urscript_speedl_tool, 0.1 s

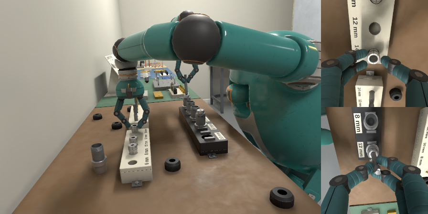R 96 149 928, -7 100 -6, -99 -7 -9, 0, tips 0 -9 145, 12 12 147, -12 0 143. L -107 243 690, 0 100 -1, -100 0 -7, 23, tips 0 20 144, 12 -20 146, -12 -20 146. Base. Camera 1175, -2 27 96, 100 7 0

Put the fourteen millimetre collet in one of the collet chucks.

speedl(in_tool([-0.002, -0.005, 0.019, 0.00, 0.00, 0.00]), a=5) # right
rq_move(255) # right
set_thumb([0.000, 0.000, 0.000]) # right
set_index([0.000, 0.000, 0.000]) # right
set_middle([0.000, 0.000, 0.000]) # right
speedl(in_tool([0.000, 0.000, 0.016, 0.00, 0.00, 0.00]), a=5) # left
rq_move(202) # left
set_thumb([0.000, -0.029, 0.004]) # left
set_index([0.000, 0.033, 0.000]) # left
set_middle([0.000, 0.029, 0.000]) # left
set_base([0.000, 0.000, 0.00])
